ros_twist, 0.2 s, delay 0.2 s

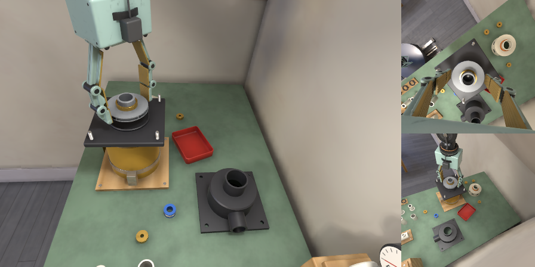R 705 -482 234, 0 0 -100, 72 -69 0, 109. Camera 250 -584 581, 70 -14 -70, -10 -99 9

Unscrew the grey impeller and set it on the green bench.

twist: {linear: {x: 0.001, y: -0.002, z: -0.001}, angular: {x: 0.01, y: 0.02, z: -1.53}}
gripper: {position: 0.109}
